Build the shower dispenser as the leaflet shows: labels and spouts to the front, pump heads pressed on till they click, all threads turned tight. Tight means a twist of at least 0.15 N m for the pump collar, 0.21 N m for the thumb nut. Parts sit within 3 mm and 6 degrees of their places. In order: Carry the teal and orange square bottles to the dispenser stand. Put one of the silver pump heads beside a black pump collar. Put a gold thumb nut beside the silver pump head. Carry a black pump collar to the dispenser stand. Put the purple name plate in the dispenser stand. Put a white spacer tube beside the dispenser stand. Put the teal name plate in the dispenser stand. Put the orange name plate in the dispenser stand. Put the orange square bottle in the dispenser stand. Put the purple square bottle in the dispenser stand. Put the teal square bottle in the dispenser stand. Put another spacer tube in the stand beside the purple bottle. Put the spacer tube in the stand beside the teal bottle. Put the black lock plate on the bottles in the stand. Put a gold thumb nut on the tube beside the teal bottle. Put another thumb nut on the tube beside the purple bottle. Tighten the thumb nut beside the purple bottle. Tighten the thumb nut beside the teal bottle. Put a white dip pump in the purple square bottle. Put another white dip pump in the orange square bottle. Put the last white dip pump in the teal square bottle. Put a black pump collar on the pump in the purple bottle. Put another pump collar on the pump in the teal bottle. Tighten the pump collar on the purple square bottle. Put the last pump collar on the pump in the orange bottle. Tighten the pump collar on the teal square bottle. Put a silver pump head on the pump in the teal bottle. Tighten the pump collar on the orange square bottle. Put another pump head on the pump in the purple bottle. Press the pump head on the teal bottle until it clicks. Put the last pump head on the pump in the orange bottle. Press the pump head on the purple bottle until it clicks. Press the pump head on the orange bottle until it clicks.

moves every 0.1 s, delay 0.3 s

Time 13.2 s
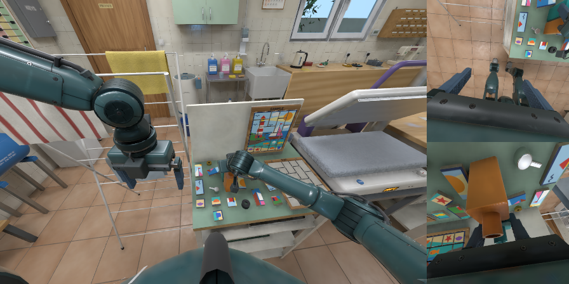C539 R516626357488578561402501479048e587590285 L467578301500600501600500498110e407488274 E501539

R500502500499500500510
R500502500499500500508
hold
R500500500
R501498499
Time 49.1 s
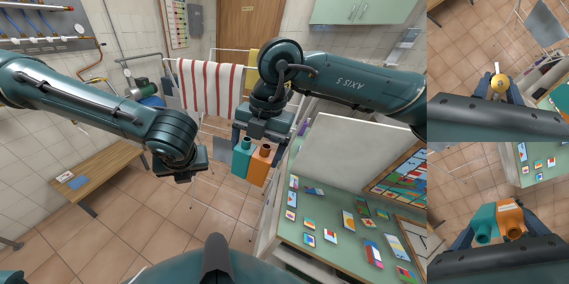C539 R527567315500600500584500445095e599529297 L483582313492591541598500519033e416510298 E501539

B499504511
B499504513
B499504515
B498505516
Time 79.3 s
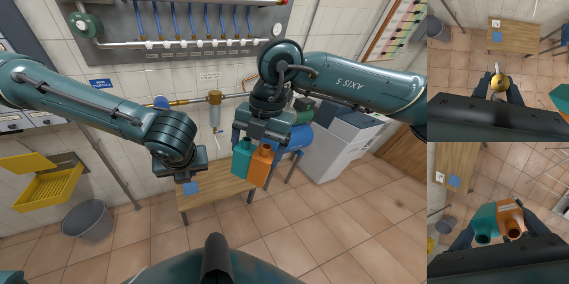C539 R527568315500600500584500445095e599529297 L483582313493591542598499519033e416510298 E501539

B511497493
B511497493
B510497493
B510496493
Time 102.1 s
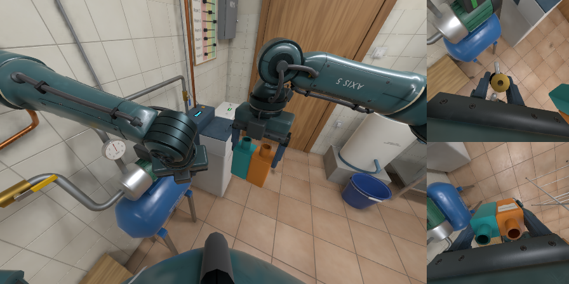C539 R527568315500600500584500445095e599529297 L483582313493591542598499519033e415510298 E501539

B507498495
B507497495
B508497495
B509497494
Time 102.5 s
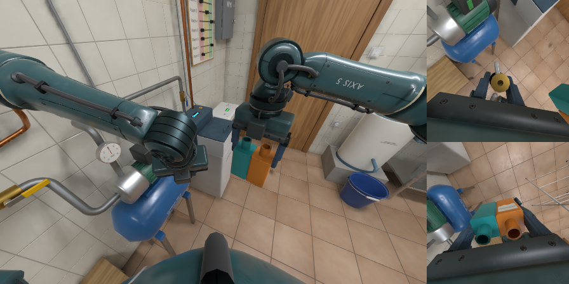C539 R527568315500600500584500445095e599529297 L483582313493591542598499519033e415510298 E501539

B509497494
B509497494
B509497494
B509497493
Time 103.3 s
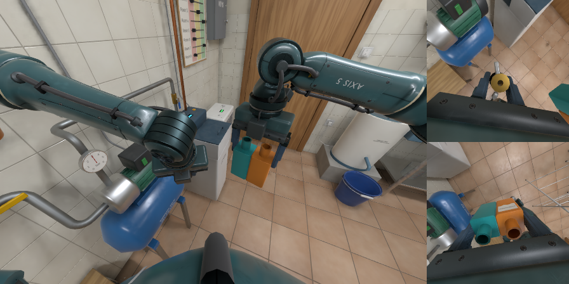C539 R527568315500600500584500445095e599529297 L483582313493591542598499519033e415510298 E501539

B510496493
B510496493
B510497492
B511497492
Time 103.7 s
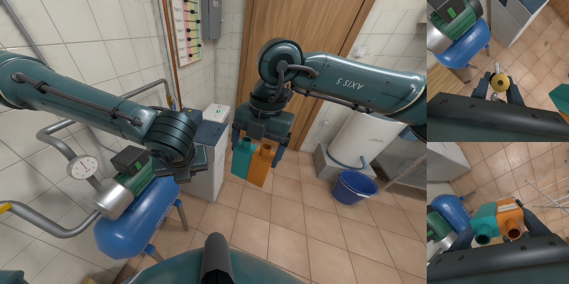C539 R527568315500600500584500445095e599529297 L483582313493591542598499519033e415510298 E501539

B511496493
B510496493
B510497493
B510497493
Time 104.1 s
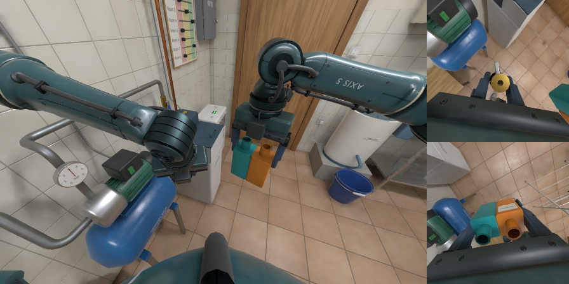C539 R527568315500600500584500445095e599529297 L483582313493591542598499519033e415510298 E501539

B510497494
B509496494
B509496493
B509497493
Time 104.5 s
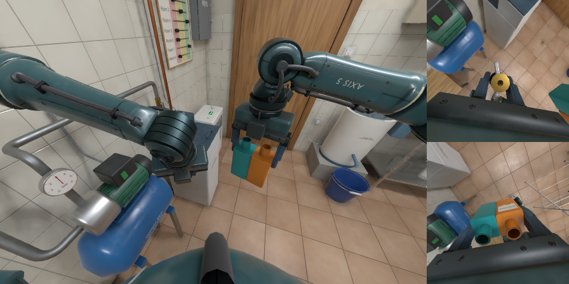C539 R527568315500600500584500445095e599529297 L483582313493591542598499519033e415510298 E501539

B509498494
B508497495
B508497495
B507497494
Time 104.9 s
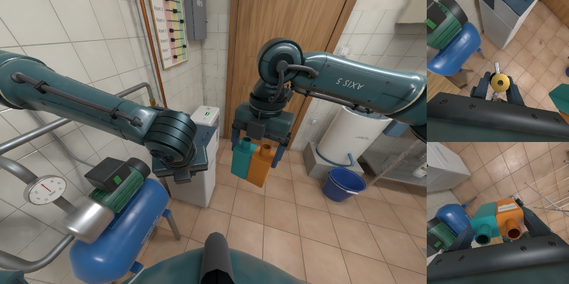C539 R527568315500600500584500445095e599529297 L483582313492591542598500519033e415510298 E501539

B507498495
B506498495
B506498496
B506498496
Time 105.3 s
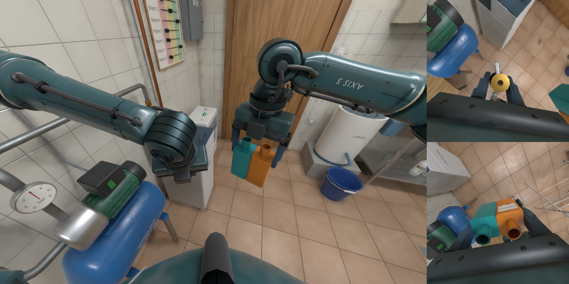C539 R527568315500600500584500445095e599529297 L483582313492591542598500519033e415510298 E501539

B505498497
B504498497
B504499497
B504499497
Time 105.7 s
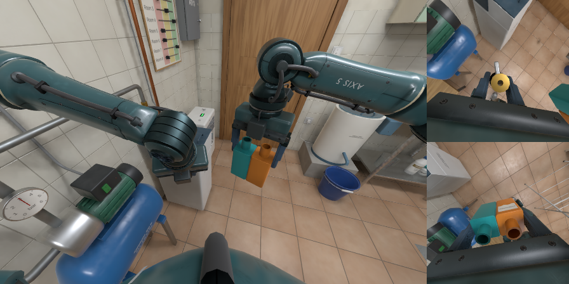C539 R527568315500600500584500445095e599529297 L483582313493591542598500519033e415510298 E501539

B503499498
B502499499
B502500499
hold
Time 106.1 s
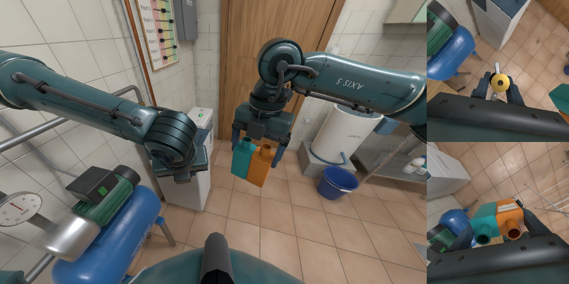C539 R527568315500600500584500445095e599529297 L483582313493591542598499519033e415510298 E501539

hold
B501499499
B503498498
B505498496
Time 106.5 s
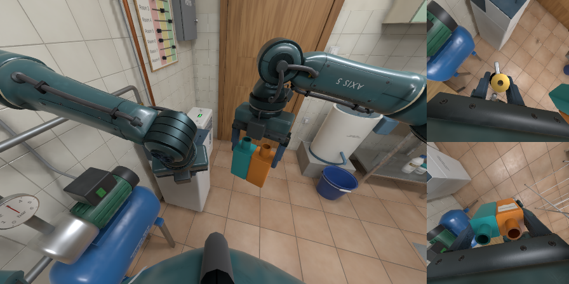C539 R527568315500600500584500445095e599529297 L483582313492591542598500519033e415510298 E501539

B508498494
B510497493
B512496492
B513495491
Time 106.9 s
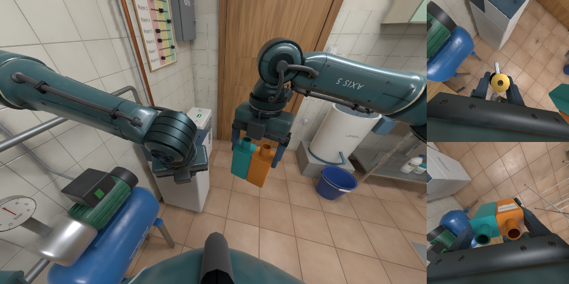C539 R527568315500600500584500445095e599529297 L483582313493591542598499519033e415510298 E501539

B514495490
B515495490
B515495489
B515494489
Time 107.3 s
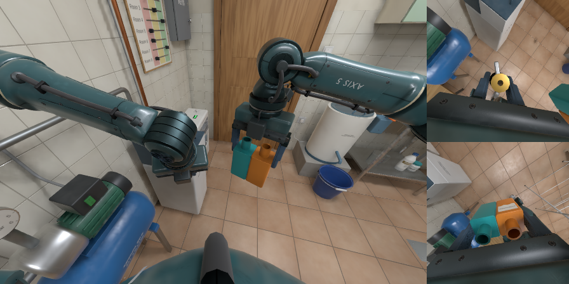C539 R527568315500600500584500445095e599529297 L483582313493591542598499519033e415510298 E501539

B515495490
B514495491
B513496491
B511496492
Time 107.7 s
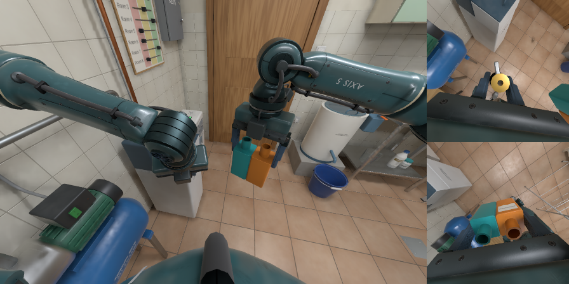C539 R527568315500600500584500445095e599529297 L483582313493591542598499519033e415510298 E501539

B509497493
B507497495
B505498497
B502499498
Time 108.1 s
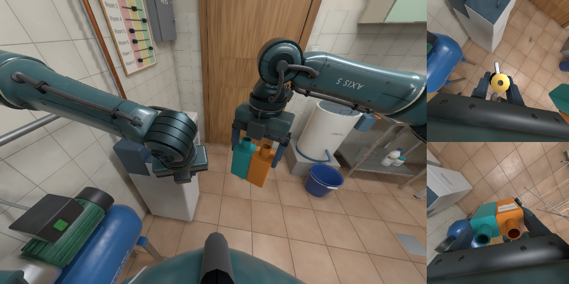C539 R527568315500600500584500445095e599529297 L483582313492591541598500519033e415510297 E501539

B506500495
B518499483
B533498469
B546497457
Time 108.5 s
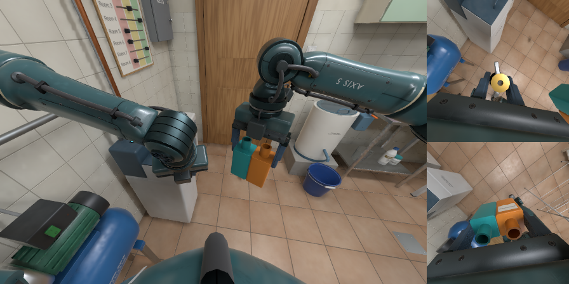C539 R527568314500600500584500445095e599529297 L483582313492591541598500519033e415510297 E501539

B551496453
B548496455
B538497464
B523499478
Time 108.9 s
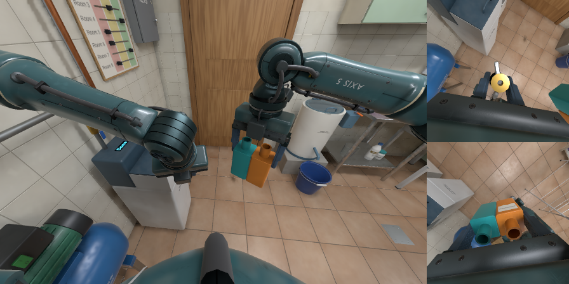C539 R527568315500600500584500445095e599529297 L483582313493591542598499519033e415510298 E501539

hold
hold
B499500500
hold
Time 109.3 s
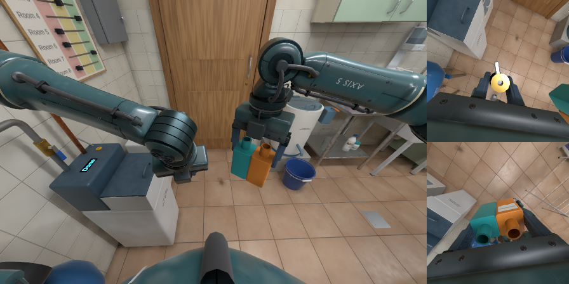C540 R527568314500600500584500445095e599529296 L483582313492591541598500519033e415510297 E501539

B503500498
B504500497
B504500496
B504500496
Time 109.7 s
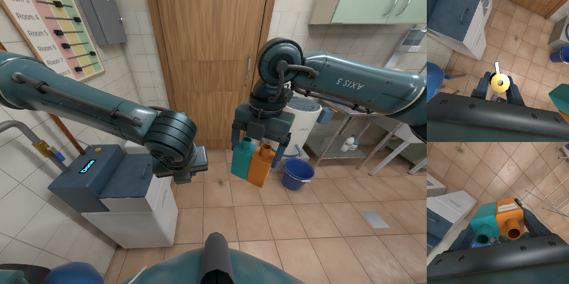C539 R527568315500600500584500445095e599529297 L483582313493591542598499519033e415510298 E501539

B505499495
B506499495
B506500494
B506500494
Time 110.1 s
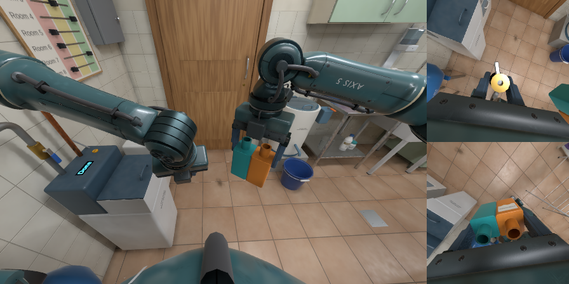C539 R527568315500600500584500445095e599529297 L483582313493591542598499519033e415510298 E501539

B507500494
B508500493
B508500492
B508499492
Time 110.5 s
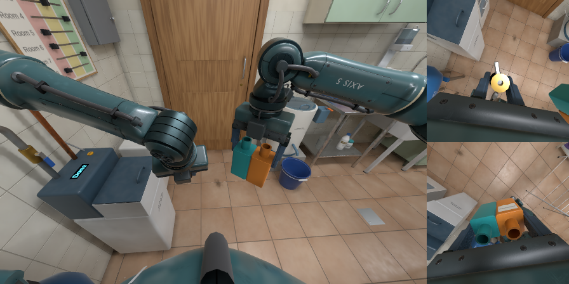C539 R527568315500600500584500445095e599529297 L483582313493591542598500519033e415510298 E501539

B509499492
B509500492
B509500491
B510500491
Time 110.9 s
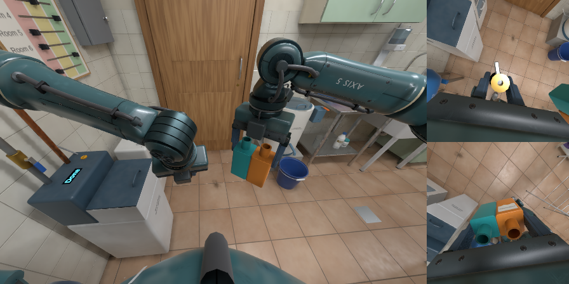C539 R527568315500600500584500445095e599529297 L483582313493591542598499519033e415510298 E501539

B510499491
B510499491
B510499490
B511500490
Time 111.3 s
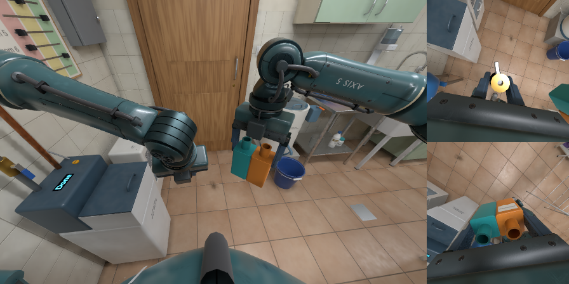C539 R527568315500600500584500445095e599529297 L483582313493591542598499519033e415510298 E501539

B511500490
B511500490
B511499489
B511499489
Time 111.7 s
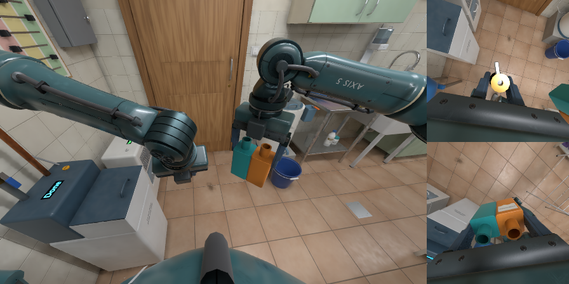C539 R527568315500600500584500445095e599529297 L483582313492591542598500519033e415510298 E501539

B511500490
B511500490
B510499490
B510499490
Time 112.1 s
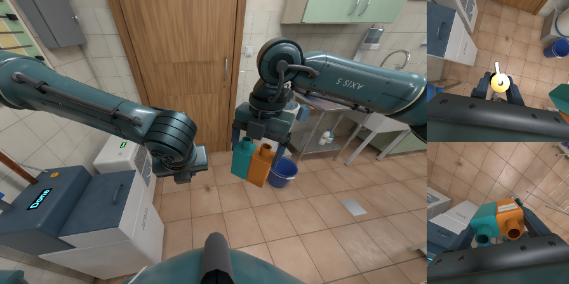C539 R527568315500600500584500445095e599529297 L483582313492591542598500519033e415510298 E501539

B511500490
B511500490
B510500491
B509499491
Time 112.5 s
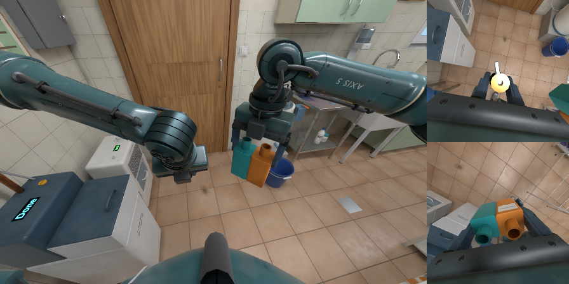C539 R527568315500600500584500445095e599529297 L483582313492591542598500519033e415510298 E501539

B509499491
B509500491
B509500492
B509500492
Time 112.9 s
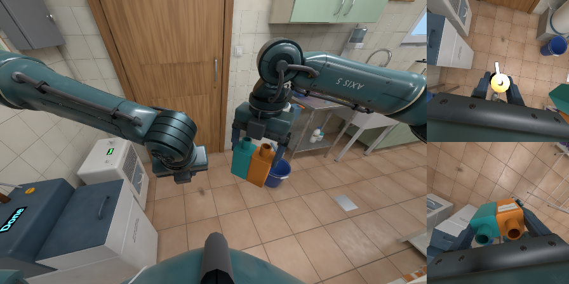C539 R527568315500600500584500445095e599529297 L483582313493591542598499519033e415510298 E501539

B508499492
B508499493
B507500494
B507500494
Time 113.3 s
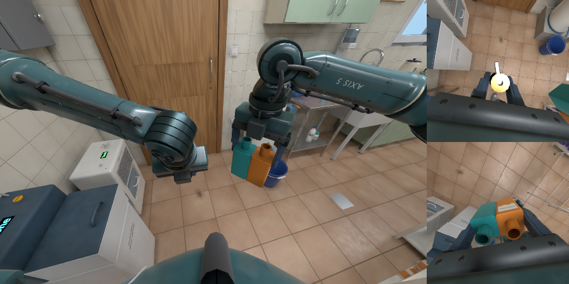C539 R527568315500600500584500445095e599529297 L483582313493591542598499519033e415510298 E501539

B506500494
B505500495
B505500495
B505500496
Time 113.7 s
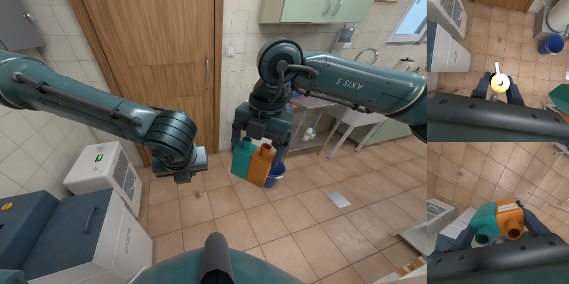C539 R527568315500600500584500445095e599529297 L483582313493591542598499519033e415510298 E501539

B504500496
B503500497
B502499498
B502499498
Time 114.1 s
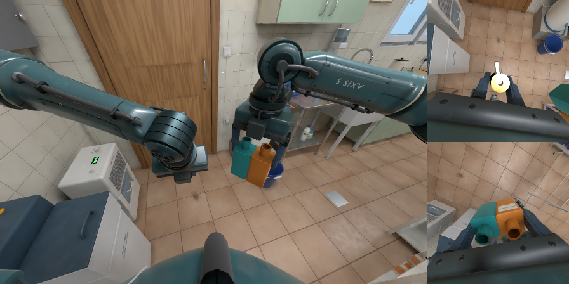C539 R527568315500600500584500445095e599529297 L483582313493591542598499519033e415510298 E501539

hold
hold
B505500496
B517500485
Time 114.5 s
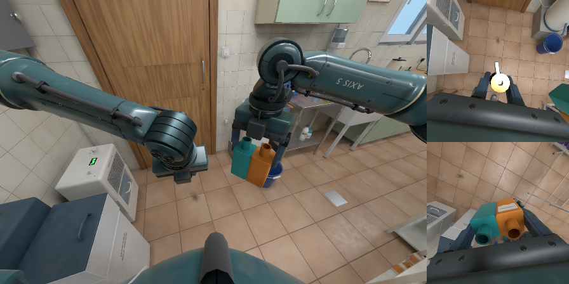C539 R527568315500600500584500445095e599529297 L483582313493591542598499519033e415510298 E501539

B530499472
B536498466
B531498471
B516499485
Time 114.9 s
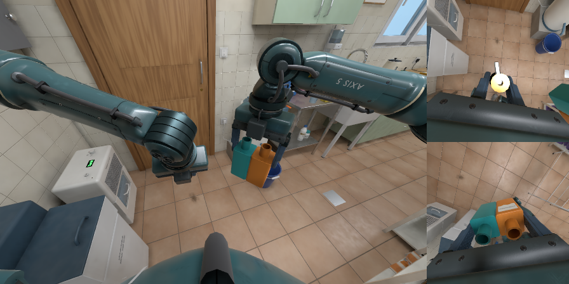C539 R527567315500600501584500445095e599529298 L483581314493590542598499519033e416510299 E501539

hold
hold
hold
hold
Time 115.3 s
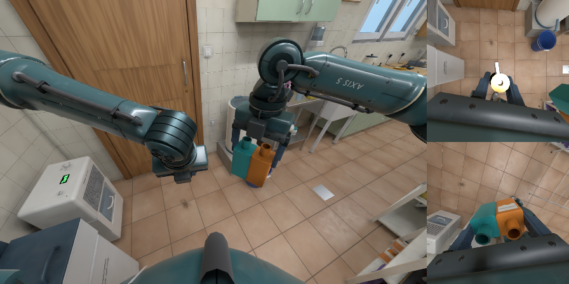C540 R527568314500600500584500445095e599529296 L482582313492591541598500519033e415510296 E501539

hold
hold
hold
hold
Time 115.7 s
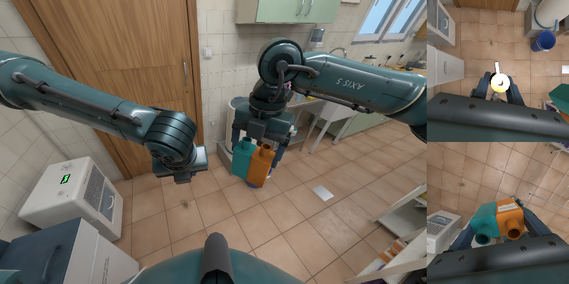C539 R527568314500600500584500445095e599529297 L483582313493591542598499519033e415510297 E501539

hold
R500500500
B502500498
B504499497
B505499496
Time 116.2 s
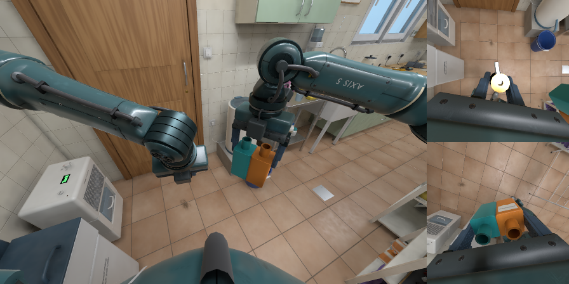C539 R527568315500600500584500445095e599529297 L483582313493591542598499519033e415510298 E501539

B506499496
B507499495
B507498494
B508498493
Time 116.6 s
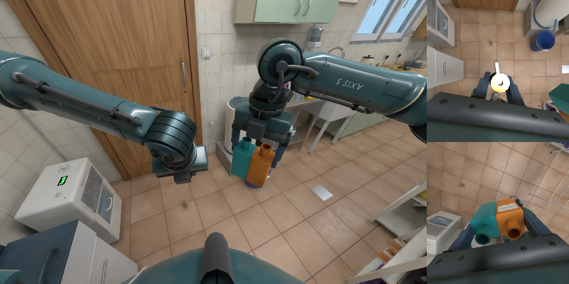C539 R527568315500600500584500445095e599529297 L483582313492591542598500519033e415510297 E501539

B509498492
B510498492
B510498492
B510498492
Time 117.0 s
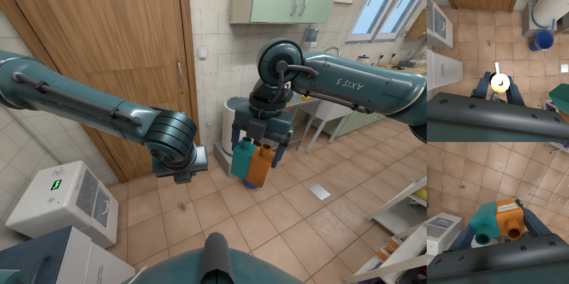C539 R527568315500600500584500445095e598529297 L483582313492591542598500519033e415510297 E501539

B510498492
B510498492
B510498492
B509498493
